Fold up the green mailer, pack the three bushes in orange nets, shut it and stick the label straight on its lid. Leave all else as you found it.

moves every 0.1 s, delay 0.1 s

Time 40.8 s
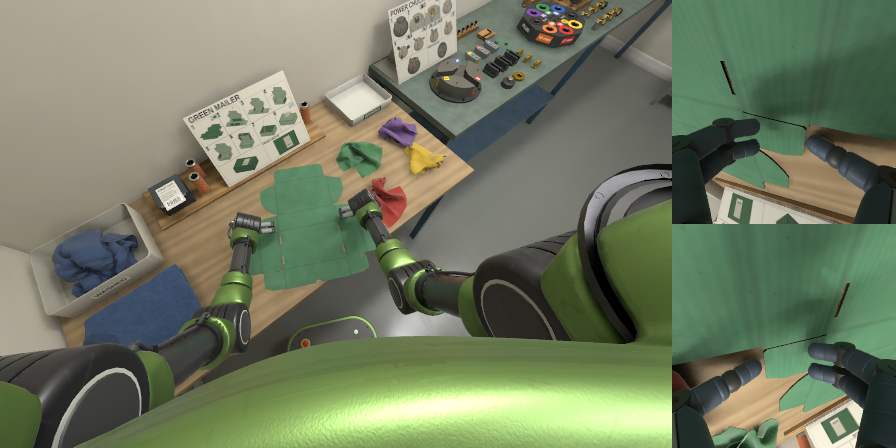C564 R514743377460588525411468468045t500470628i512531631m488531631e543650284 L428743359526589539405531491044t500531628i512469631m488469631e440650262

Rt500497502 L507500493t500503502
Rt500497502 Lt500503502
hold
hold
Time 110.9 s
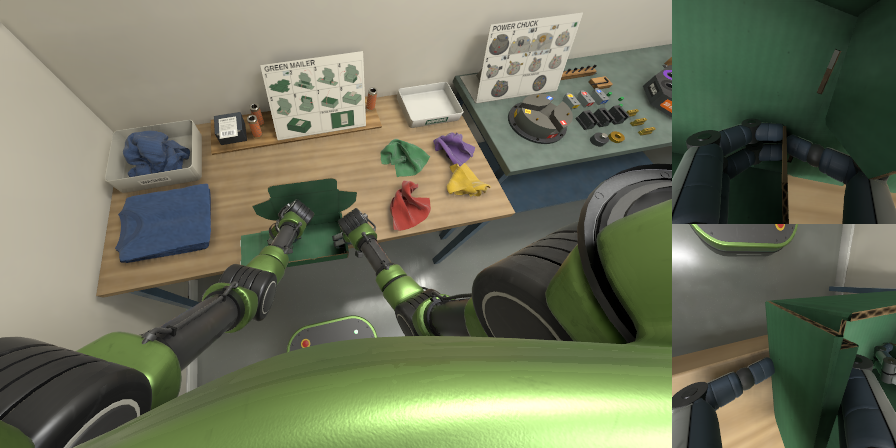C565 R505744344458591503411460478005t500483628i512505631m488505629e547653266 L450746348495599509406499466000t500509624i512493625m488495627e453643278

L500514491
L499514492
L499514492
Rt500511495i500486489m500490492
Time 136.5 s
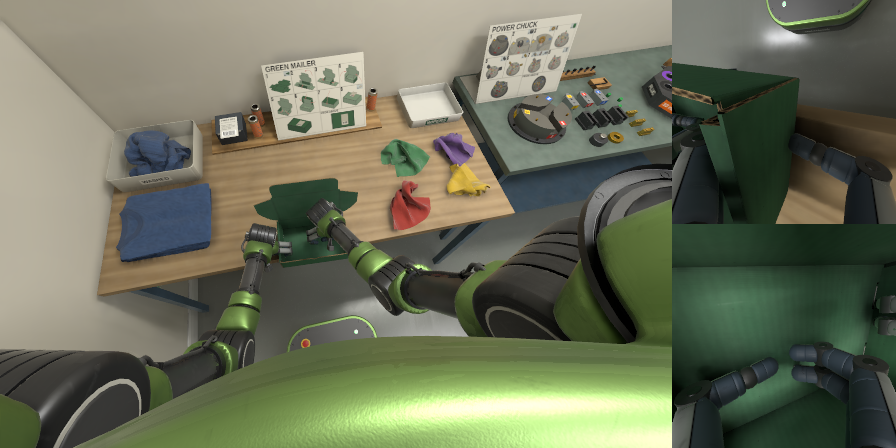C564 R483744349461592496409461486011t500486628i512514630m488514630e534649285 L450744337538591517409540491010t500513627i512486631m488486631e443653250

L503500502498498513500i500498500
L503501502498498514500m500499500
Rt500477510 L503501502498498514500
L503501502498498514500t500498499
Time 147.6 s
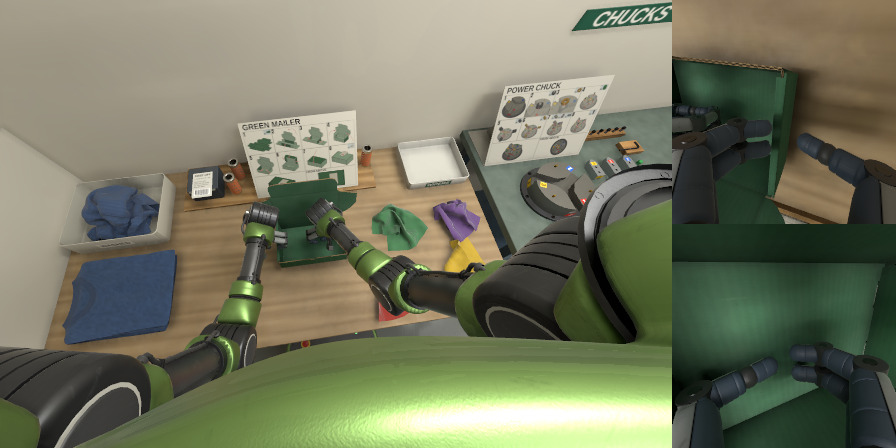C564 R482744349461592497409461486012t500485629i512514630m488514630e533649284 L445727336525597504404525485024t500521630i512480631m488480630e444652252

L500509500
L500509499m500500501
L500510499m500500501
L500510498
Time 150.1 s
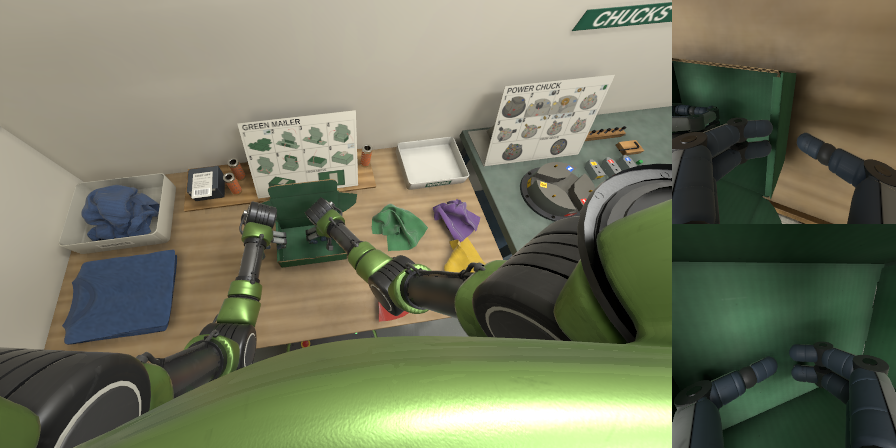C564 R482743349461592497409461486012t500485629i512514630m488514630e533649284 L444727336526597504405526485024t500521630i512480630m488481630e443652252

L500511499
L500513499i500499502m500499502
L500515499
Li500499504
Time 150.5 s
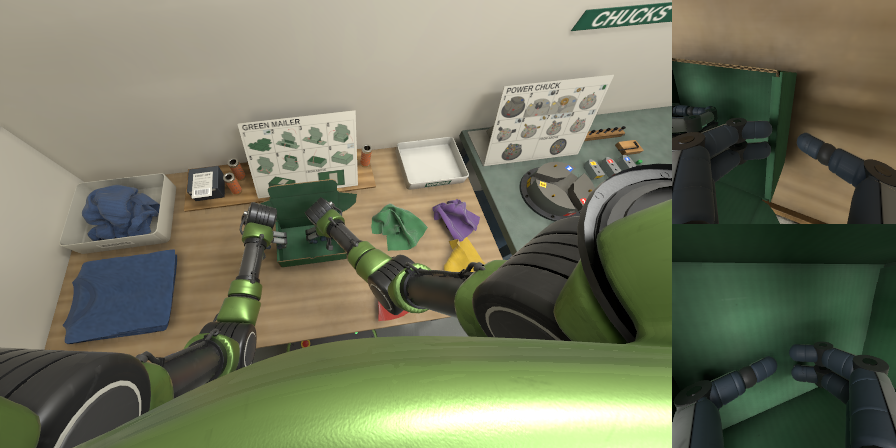C564 R481743349461592497409461486012t500485630i512514630m488514630e533649286 L444729337526596504405527486024t500521630i512480628m488480628e443652253

Lm500499505
Li500499506
Lm500498506
Rt500494503 Li500499507m500498507
Li500498507
Li500498508m500498508
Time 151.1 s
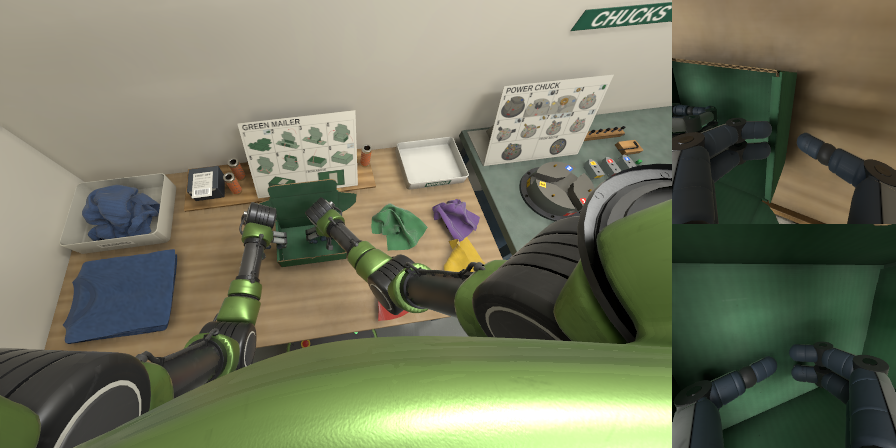C564 R481743350461592497409461486013t500484630i512514630m488514630e532649286 L444729338527596505405527486024t500521630i512480628m488480628e443652254

hold
Li500498508m500497508
hold
R501500499 L500508499
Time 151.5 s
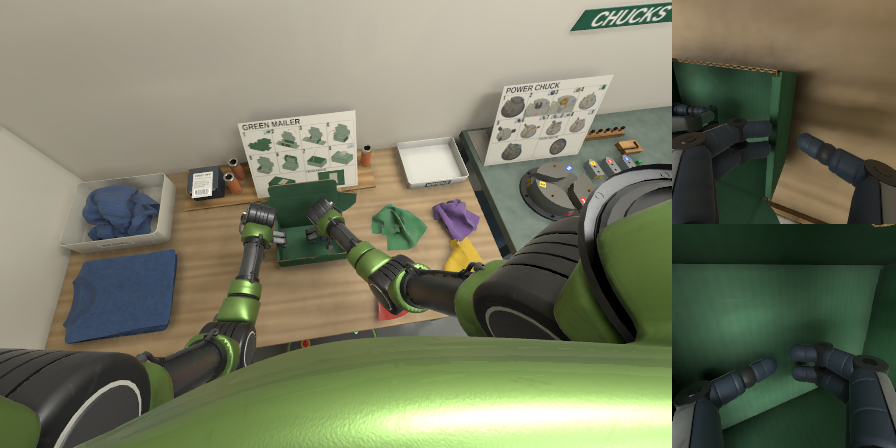C564 R481743350461592497409461486013t500484630i512514630m488514630e532649286 L444728338527596505405528486024t500521630i512480629m488480630e443652254

R501494500 L500497500500500501500i500497507
R500483500t500495502 L495488500503497498500
R500470498 L486480499509492492500m500496505
R501459496t500502499 L478473497514487488500i500499500m500499500
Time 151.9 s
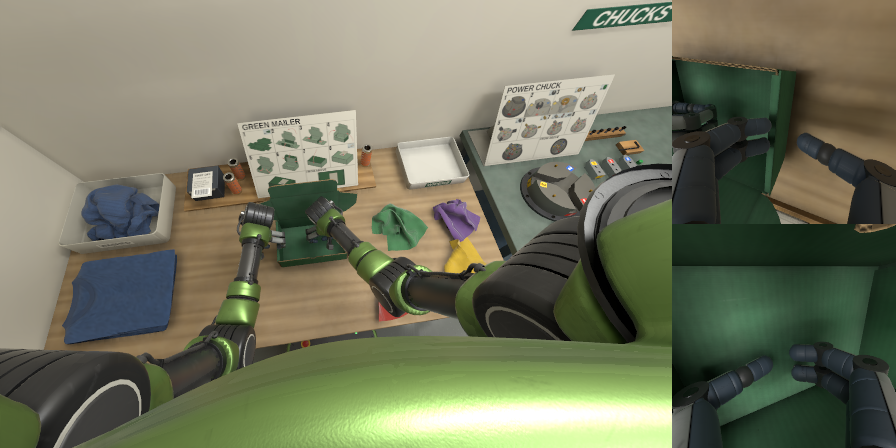C564 R482741348461592496409461486017t500480632i512514630m488514630e534649283 L443726337528596507406529485026t500521630i512478636m488478636e443652251

R502454493t500505498 L472469493517484485500i500502496m500502496
R502453492t500505498 L470469493518483484500i500502495m500503495
R501454493 L469470494518483483500m500502496
R507459494504503502500 L468472496518483483500
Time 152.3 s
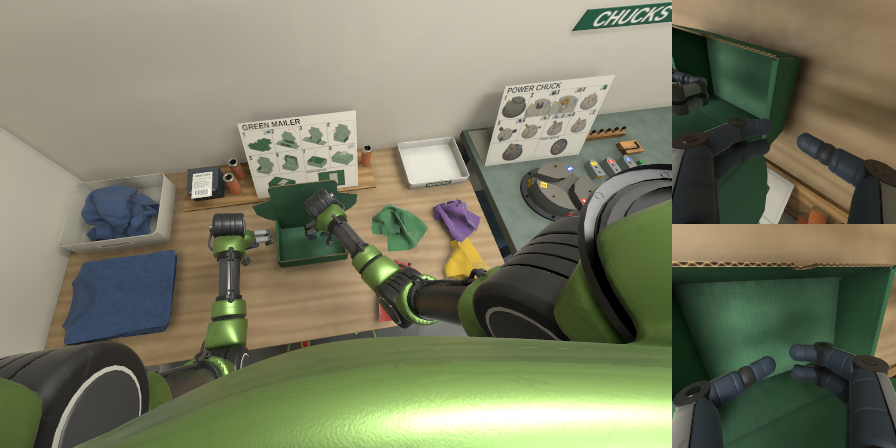C564 R482726347461592497409461486013t500484630i512514630m488514630e538651278 L435717336541586529416548476025t500521630i512480632m488480632e442653240

R520469495511509504500 L468472497518483483500i500500499
R532477494517515506500 L469472497518483483500
R540481493521519508500 L470472495519483483500
R542482492523520509500 L471472495519483484500
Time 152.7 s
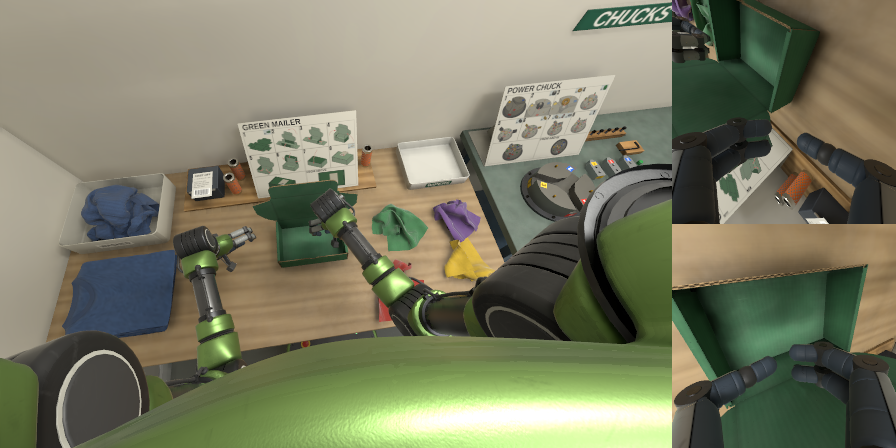C565 R489716345458590512409459491013t500484630i512514630m488514630e545653269 L425707335548569554432568473024t500521630i512480631m488480631e445653232

R542482492524521509500 L470472495519483484500
R541483493524521509500 L473475496516484485500
R540483494523521509500 L478480498513487488500
R540484494523520509500 L485487499509491492500
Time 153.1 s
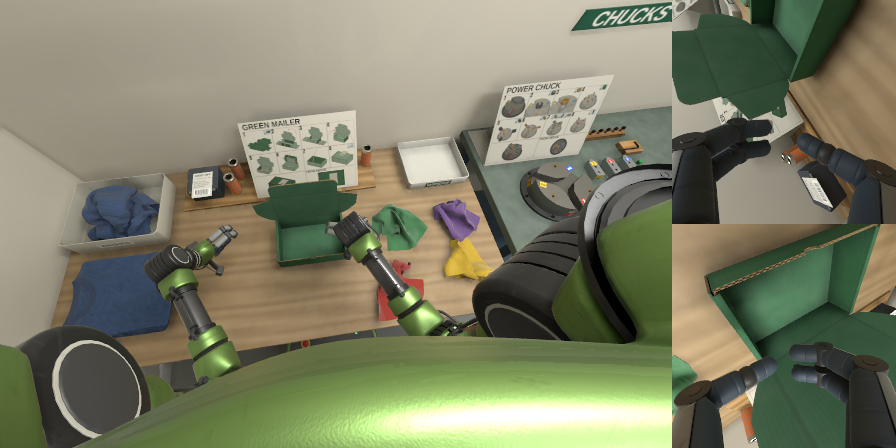C564 R502710345456578545413451500013t500484630i512514630m488514630e557653251 L415698335547548574450584478024t500521630i512480631m488480631e449653229

R540483494523520509500
R536485494521518508500
R529488495517515506500
R519492496512510504500
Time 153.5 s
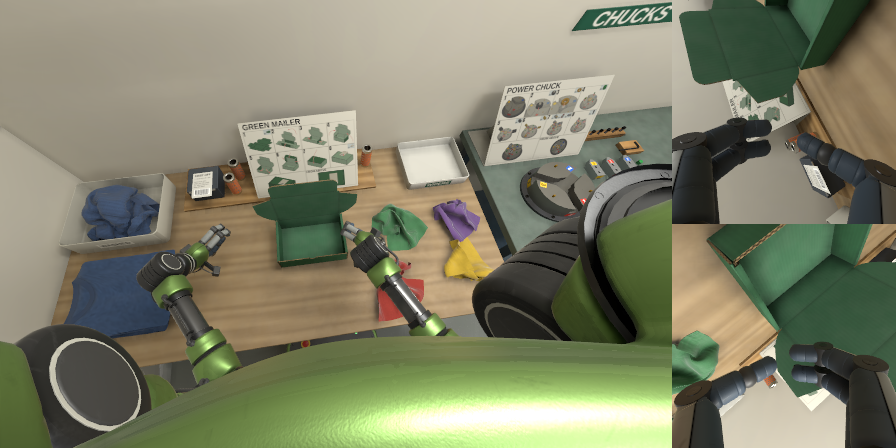C564 R514705344462560571418442505013t500484630i512514630m488514630e567648235 L412695335545541580456588480024t500521630i512480631m488480631e450653228

R510496498
hold
hold
hold
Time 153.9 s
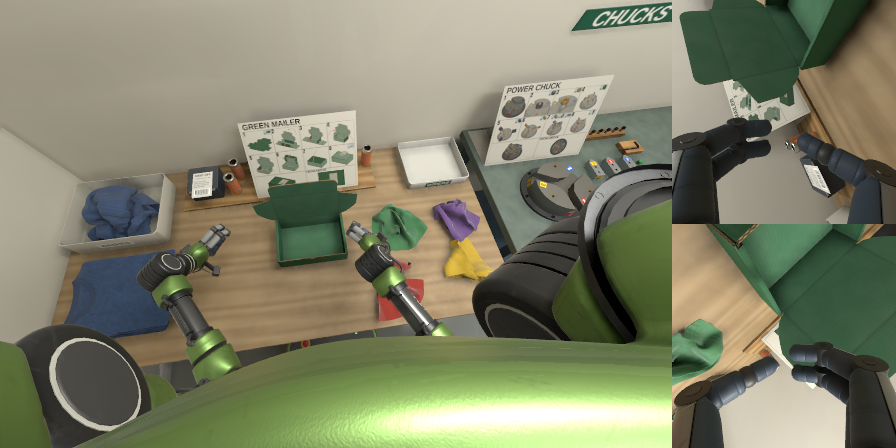C564 R518703343466553577420440506013t500484630i512514630m488514630e570646231 L412695335545541580456588480024t500521630i512480631m488480631e450653228

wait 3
R501499499 L501499498
R501499497
hold
R501499497
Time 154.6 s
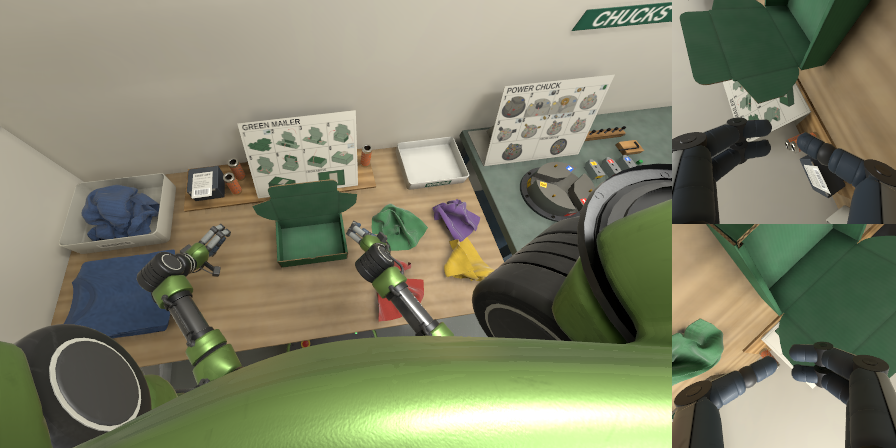C564 R518703343466553577420440506013t500484630i512514630m488514630e571646231 L412695335545541580456588480024t500521630i512480631m488480631e450653228

hold
hold
hold
L500500499t500501502i500499502m500498502
Lt500512511i500489510m500488510
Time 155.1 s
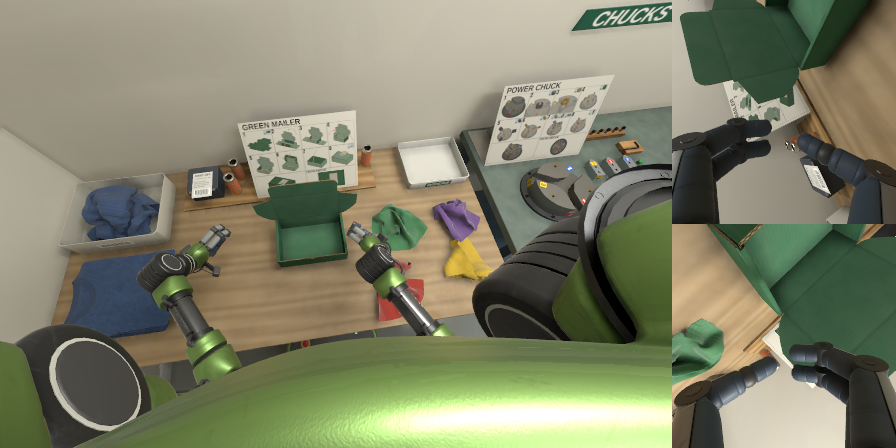C564 R518703343466553577420440506013t500484630i512514630m488514630e571646231 L412695335545541580456588480024t500521630i512480631m488480631e450653228

Lt500531517i500469517m500469517
Lt500544514i500454514m500454514
Lt500539507i500458506m500458506
hold
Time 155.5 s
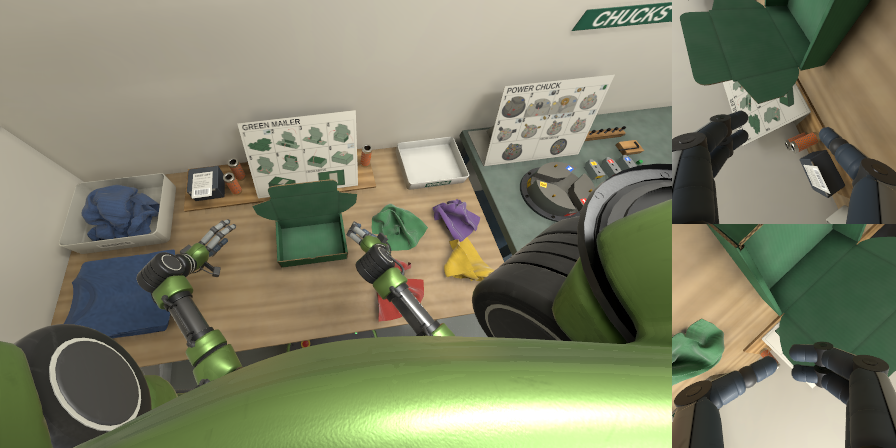C564 R518703343466553577420440506013t500484630i512514630m488514630e571646230 L412696335545541580456588480095t500556647i512444649m488444649e450653228

Lt500513498i500489498m500489498
Li500496499
hold
Rt500499501i500502502m500502502
Rt500487511i500513511m500513511
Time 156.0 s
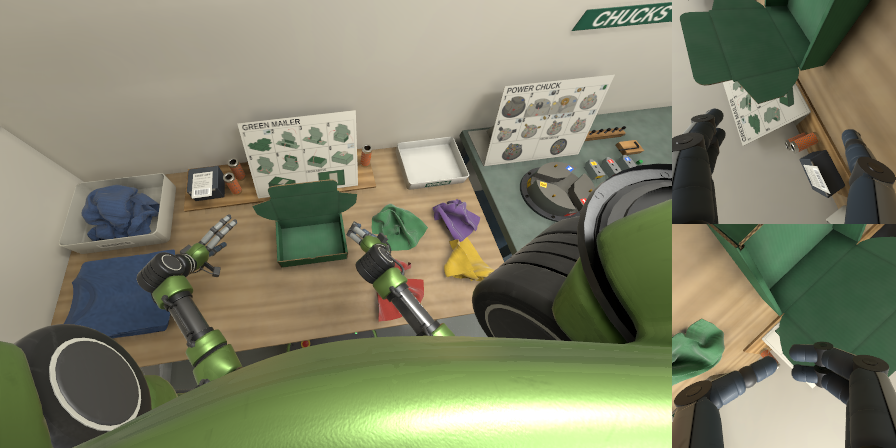C564 R518703343466553577420440506013t500484630i512514630m488514630e571646230 L412696335545541580456588480126t500575646i512427647m488427647e450653228

Rt500465518i500534518m500534518
Rt500451515i500546515m500546515
Rt500456506i500543506m500543506
hold
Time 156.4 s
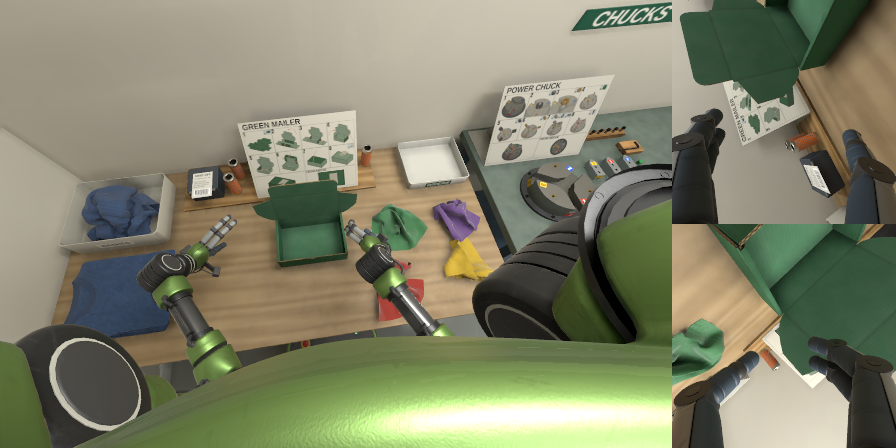C564 R518703343466553577420440506071t500455647i512542648m488543648e571646230 L412696335545541580456588480126t500575646i512426647m488427647e450653228

Rt500485497i500517497m500517497
Rt500493498
Rm500505499
R502494511498504505500t500507500i500492500m500492500 L501494499500501500500t500492500i500507500m500507500
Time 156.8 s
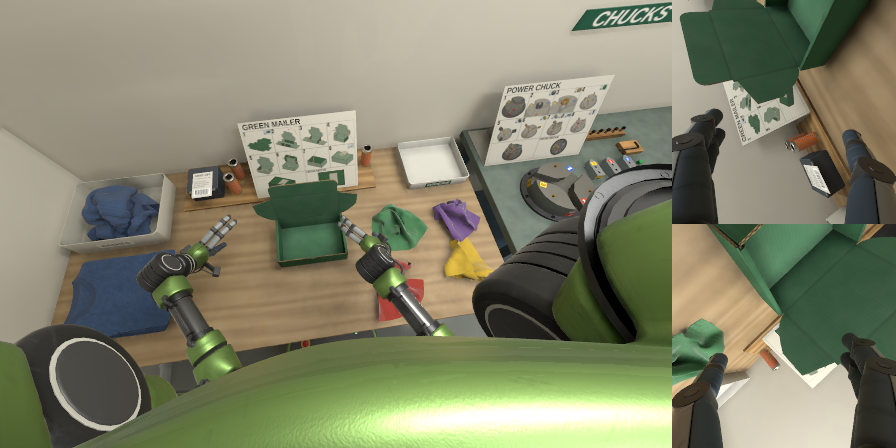C564 R518703343466553577420440506126t500426646i512572647m488572647e571646230 L412696335545541580456588480126t500575646i512426647m488427647e450653228

R506482534493510516500t500512500i500488500m500488500 L500482499t500488500i500512500m500511500
R511470557489516526500t500512500i500488500m500488500 L500471499500502500500t500489500i500511500m500511500
R514464571486520533500t500510499i500489499m500490499 L500465500t500490499i500510499m500510499
R515465575484522537500t500511500i500489500m500489500 L500462500500502500500t500489499i500511499m500510499
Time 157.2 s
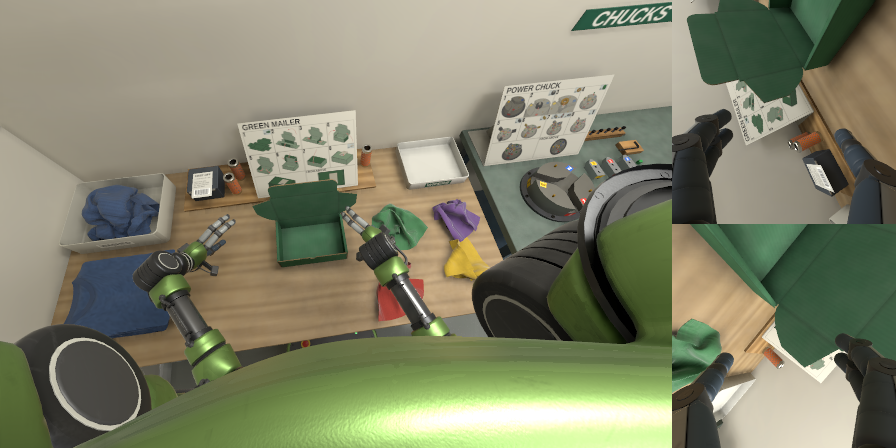C564 R520699351465553577430430517109t500436646i512562647m488562647e563648234 L412691335545541579456587480111t500565646i512437647m488437647e450653228

R515469572483523538500t500511500i500488500m500489500 L500461500499502500500t500489500i500511500m500510500
R515474567482523539500t500511500i500495500m500489500 L500461500499503500500t500488500i500511500m500511500
R515479561482523539500t500504500i500495500m500495500 L501461499t500494501i500505501m500505501
R515482557482523539500t500504500i500496500m500496500 L501461499500503500500t500498500i500502500m500501500
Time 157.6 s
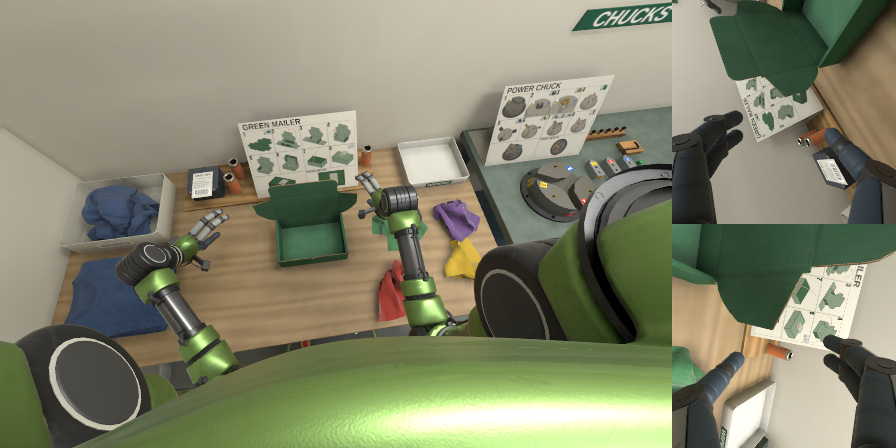C564 R525689375463553577471415544085t500448646i512550647m488550647e551653254 L412679335547542578455587481086t500552646i512449647m488448647e449653229

R515485555481523538500t500504500i500495500m500497500 L501460499t500497500i500503500m500502500
R515487554481522538500t500502500i500498500m500498500 L500466499500502500500t500487499i500510500m500510500
R515488553480522538500t500505500i500496500m500496500 L500478499t500500499i500501500m500499500
R515488553480522538500t500500499i500501500m500501500 L500489499t500491499i500508499m500507499
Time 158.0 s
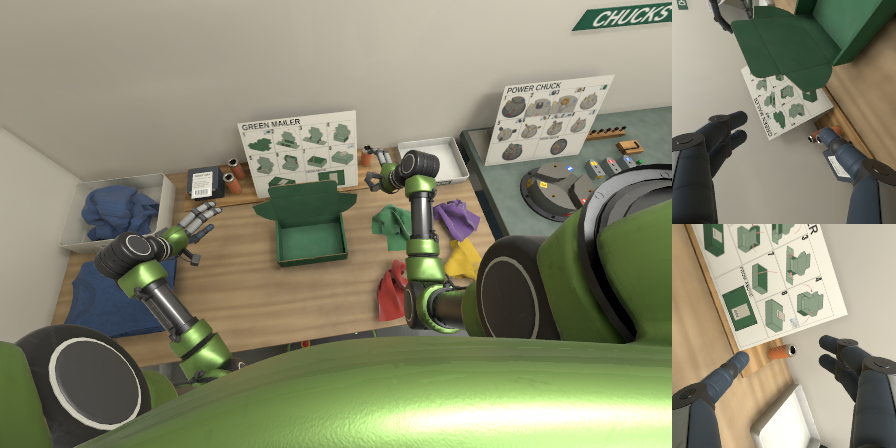C564 R529684393460552576522425563076t500453646i512546647m488546647e551652276 L412667335549542577454587481075t500546646i512454647m488453647e447653232

R514488552480523538500t500500499i500501500m500501500 Lt500505500i500497500m500498499
R514488552480523538500t500498500i500501500
R514489552479523538500
R513489547481520534500
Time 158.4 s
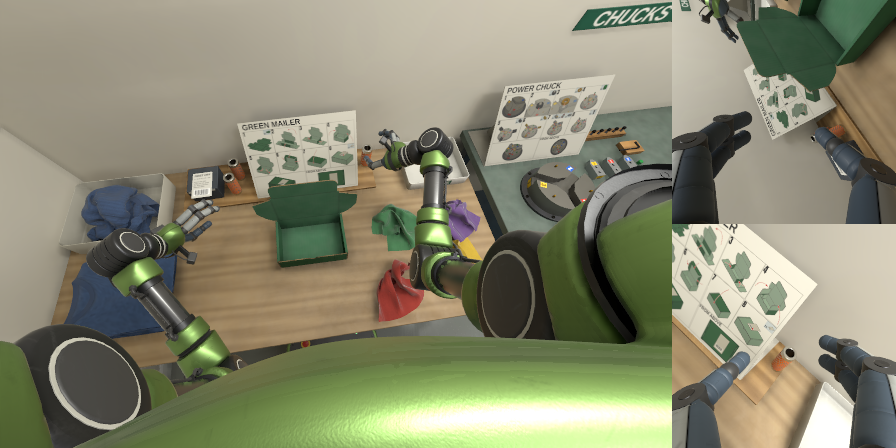C564 R533681411457551575564459565076t500453645i512546647m488546647e556647295 L412664334549542576454587481072t500545645i512456647m488455646e446653233

R511491538485516528500
R508494526490511519500
R504496513494506510500
hold
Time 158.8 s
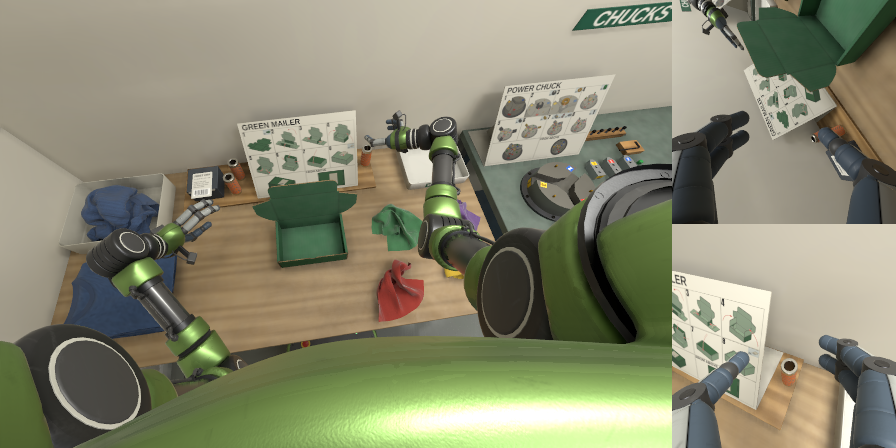C565 R537678424455550574584496555077t500452646i512546647m488546647e560639308 L412664334549542576454587481075t500547645i512454647m488454646e446653232

hold
hold
hold
hold
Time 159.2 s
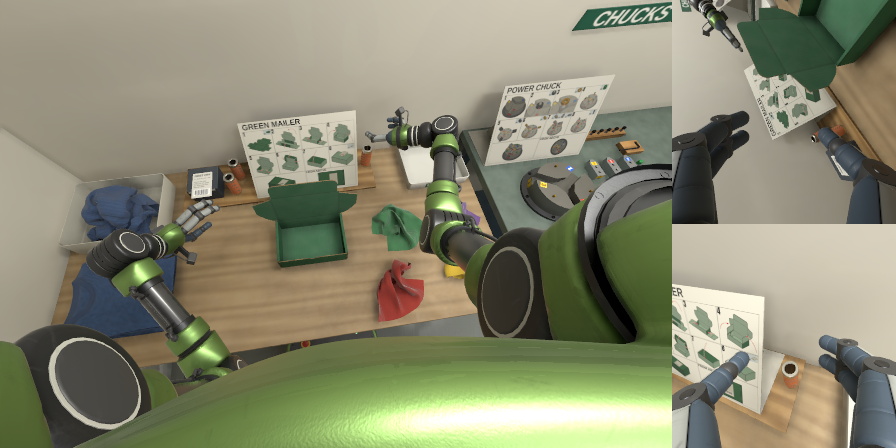C564 R538678426455551573585500553077t500452646i512546647m488546647e561638310 L412664334549542576454587482075t500547645i512454647m488454646e446653233

hold
hold
L499499499
R499499498
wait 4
R500502499 L500502499
R500507499e500508501 L500508499e499508501
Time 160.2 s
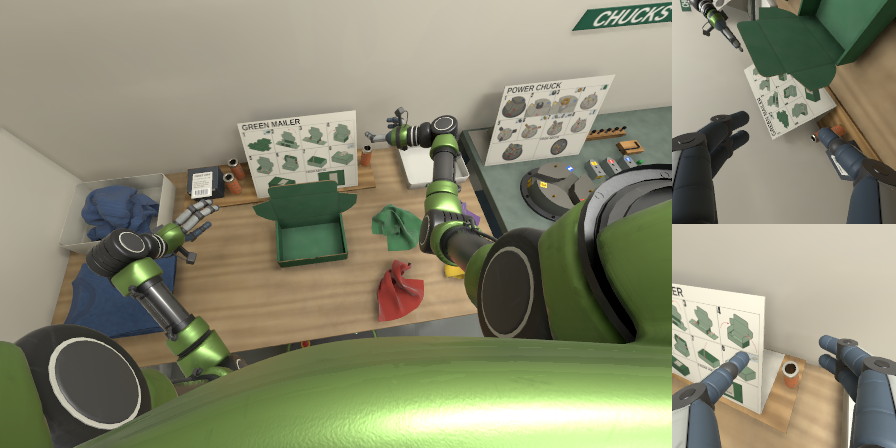C564 R537678426455551573585500553077t500452646i512546647m488546647e561639310 L412664334549542576454587482075t500547645i512454647m488454646e446653233

R500514499e500516501 L500516498e499516501
R500522499e500524501 L500523498e499524501
R500529499e500526501 L500529499e500527500
R500532499e500527501 L500532499e500528500
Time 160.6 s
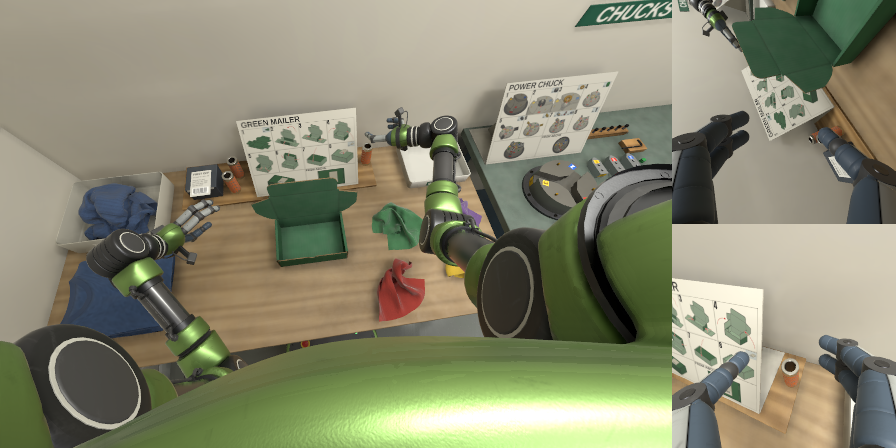C564 R537678426455551573585500553077t500452646i512546647m488546647e561638310 L412664334549542576454587482075t500547645i512454647m488454646e446653233

R500532499e500527501 L500533499e500528500
R500529499e500527501 L500530499e500528500
R500528499e500527501 L500528499e500528501
R500527499e500527501 L500527499e499528501
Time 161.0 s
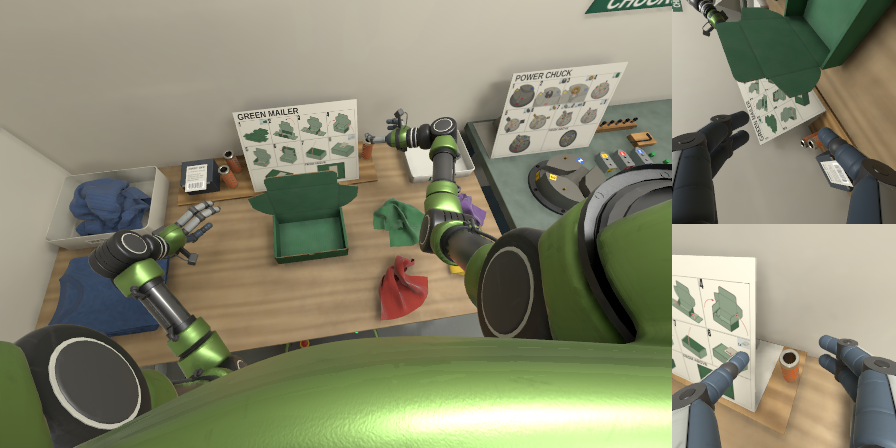C564 R537679426455551573585500553077t500452646i512546647m488546647e561638310 L412666334549542576455587481075t500547645i512454647m488454646e446653232

R500527499e500528501 L500527499e499528501
R500526499e500528500 L500527499e499528501
R500526499e500528500 L499527499e499528501
R500526499e500528500 L499527499e499528501
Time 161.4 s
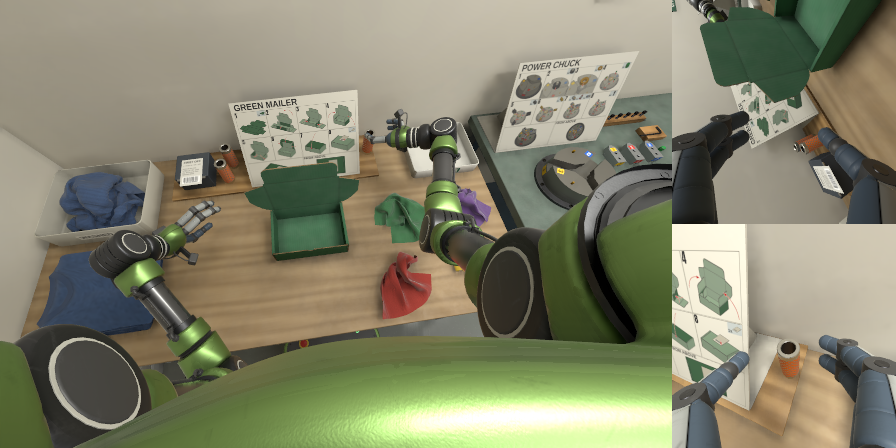C564 R537679426455551573585500553077t500452646i512546647m488546647e561638310 L412666334549542576454587482075t500547645i512454647m488454646e446653232

R500527499e500528501 L500528499e499528501
R500527499e500528500 L500527499e499528501
R500526499e500528500 L500526499e499528501
R500523499e500528500 L500523498e499528502
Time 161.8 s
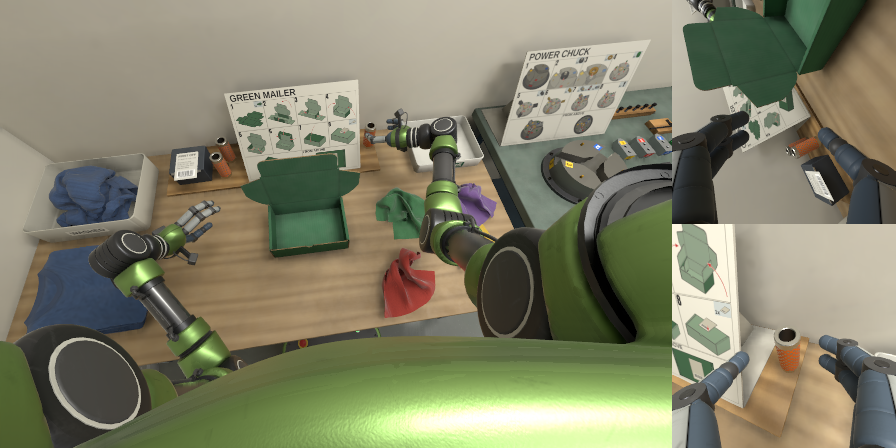C564 R537679426455551573585500553077t500452646i512546647m488546647e561638310 L412666334549542576454587482075t500547645i512454647m488454646e446653233

R499517499e500525500 L500518498e498525502
R499510499
L500504499
hold
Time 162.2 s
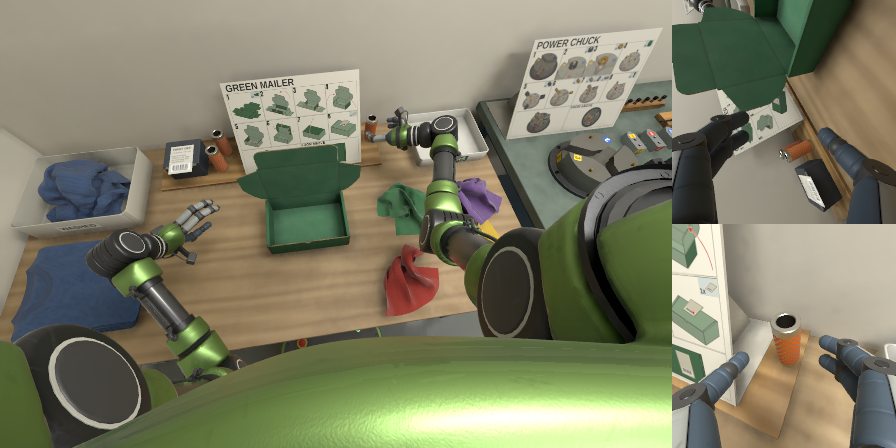C565 R537677426455551573585500553077t500452646i512546647m488546647e561638310 L412664334549542576454587482075t500547645i512454647m488454646e446653233

R500500498
hold
hold
hold
R497509512501501501500t500505500i500495500m500495500
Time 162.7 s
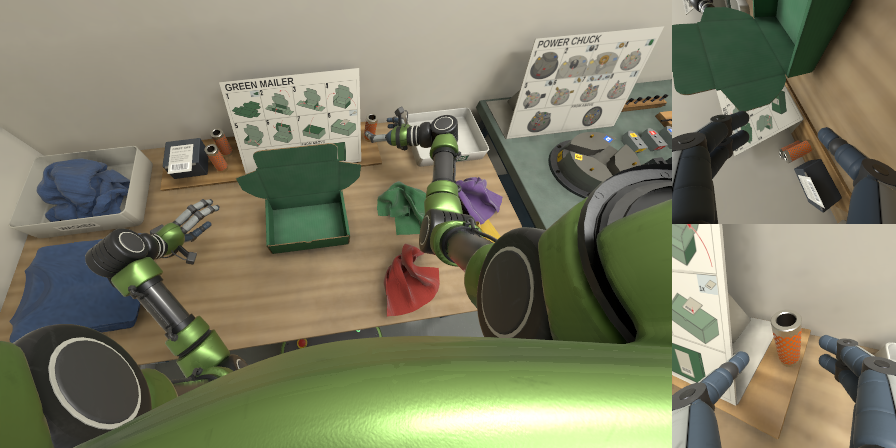C564 R537677426455551573585500553077t500452646i512546647m488546647e561638310 L412664334549542576454587482075t500547645i512454647m488454646e446653233

R493518524
R489523529t500505500i500495500m500495500
R488524526t500505500i500495500m500495500
R489521520t500505500i500495500m500495500
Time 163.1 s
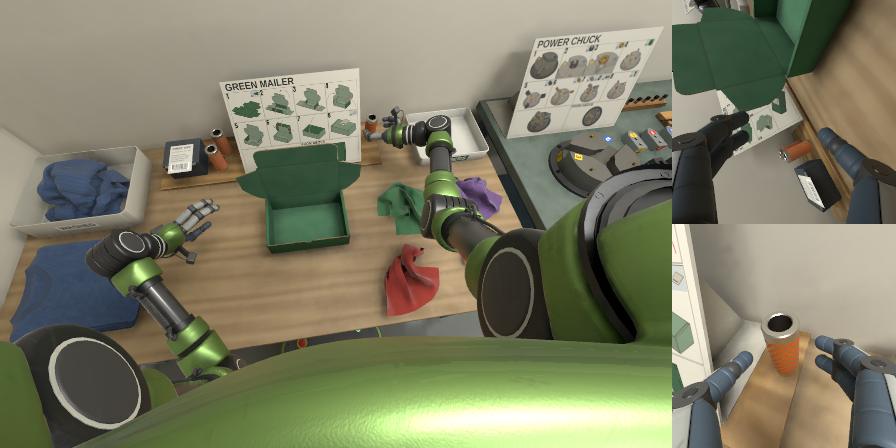C564 R535683433454549574585501552067t500457646i512541647m488542647e561634317 L412664334549542576454587482075t500547645i512454647m488454646e446653233

R490517515t500505500i500495500m500495500
R493510508t500505500i500495500m500495500
Rt500505500i500495500m500495500
R499501500t500505500i500495500m500495500
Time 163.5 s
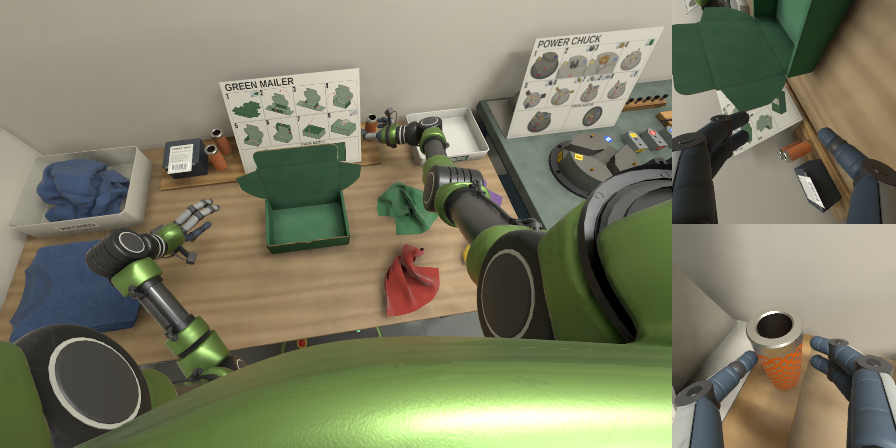C565 R532689438455549574585500552056t500463646i512536647m488536647e561623329 L412664334549542576454587482075t500547645i512454647m488454646e446653233

Rt500505500i500495500m500495500
Rt500505500i500495500m500495500
Rt500505500i500495500m500495500
Rt500505500i500495500m500495500
